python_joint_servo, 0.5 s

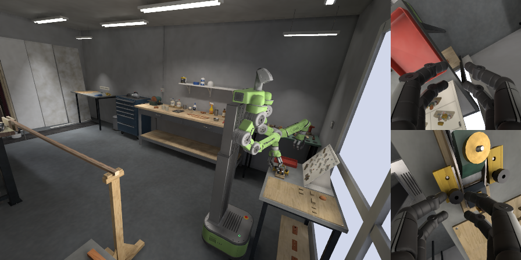R joints -65 -39 81 60 118 129 -147, 285 75 51, 23 -14 -96, 92 -28 26, 26, tips 19 -21 147, 18 21 146, -18 22 146, -18 -22 147. L joints 38 1 59 57 107 162 -53, 441 475 135, 0 0 -100, 54 84 0, 26, tips 18 21 146, 18 -21 147, -18 -21 147, -18 21 147. Torso joints 799. Base. Camera 278 -1432 766, -44 84 -32, 87 49 8
right.servo_j([-1.128, -0.685, 1.416, 1.040, 2.056, 2.245, -2.568])
right.gripper.move(0.026)
right.move_thumb(0.019, -0.021, 0.147)
right.move_index(0.018, 0.021, 0.146)
right.move_middle(-0.018, 0.022, 0.146)
right.move_ring(-0.018, -0.022, 0.147)
left.servo_j([0.656, 0.021, 1.032, 0.997, 1.875, 2.830, -0.928])
left.gripper.move(0.026)
left.move_thumb(0.018, 0.021, 0.146)
left.move_index(0.018, -0.021, 0.147)
left.move_middle(-0.018, -0.021, 0.147)
left.move_ring(-0.018, 0.021, 0.147)
torso.move(0.799)
base.move(0.000, 0.000, 0.000)

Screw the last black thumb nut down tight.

right.servo_j([-1.132, -0.700, 1.434, 1.029, 2.065, 2.224, -2.549])
right.gripper.move(0.019)
right.move_thumb(0.019, -0.016, 0.147)
right.move_index(0.018, 0.016, 0.146)
right.move_middle(-0.018, 0.018, 0.146)
right.move_ring(-0.018, -0.017, 0.147)
